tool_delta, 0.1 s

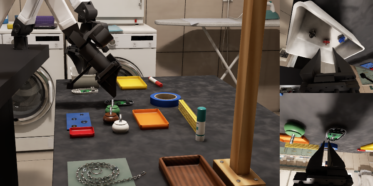R -89 396 1367, 67 74 8, -14 1 99, 10. L -233 388 1666, -24 93 -30, 78 0 -62, 36. Camera 443, 0 27 96, 100 -2 0

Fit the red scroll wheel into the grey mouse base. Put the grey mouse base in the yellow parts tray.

R498500500500499501500 L500500500
